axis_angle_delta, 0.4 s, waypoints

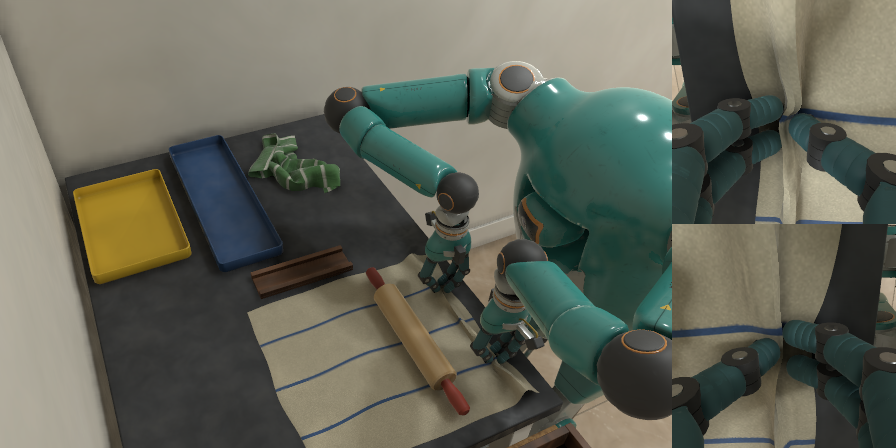R 297 -84 17, 0 0 -100, -100 3 0, 2, tips 0 -11 145, 12 8 146, -12 9 146. L 300 98 18, 1 -1 -100, 100 -3 1, 3, tips 0 12 146, 12 -9 147, -12 -8 147. Base. Camera 833 576 932, -31 -67 -67, -91 42 0

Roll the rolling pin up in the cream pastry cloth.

right position: -0.2 -0.1 -0.1; rotation: -0.63 0.77 0.06 0.2; gripper: 0.0; thumb: 0.0 0.3 -0.1; index: 0.0 -0.7 0.0; middle: 0.0 -0.5 0.0
left position: -0.2 0.1 -0.2; rotation: 0.24 0.97 -0.03 0.2; gripper: 0.0; thumb: 0.0 -0.4 -0.1; index: 0.0 0.8 0.0; middle: 0.0 0.8 0.0
base: 0.0 0.0 0.0
